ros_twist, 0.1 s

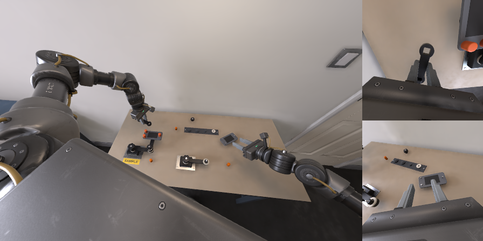R 541 -117 110, 48 66 -58, 81 -59 0, 43. L 461 463 78, 1 0 -100, -100 3 -1, 20. Head 25 52. Camera 119 32 705, 56 26 -78, 43 -90 0

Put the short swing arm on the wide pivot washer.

right_twist: {linear: {x: 0.000, y: 0.000, z: 0.000}, angular: {x: 0.00, y: 0.00, z: 0.00}}
right_gripper: {position: 0.043}
left_twist: {linear: {x: -0.001, y: -0.210, z: 0.087}, angular: {x: 0.00, y: 0.01, z: -0.56}}
left_gripper: {position: 0.011}
head: {pan: 0.00, tilt: 0.00}
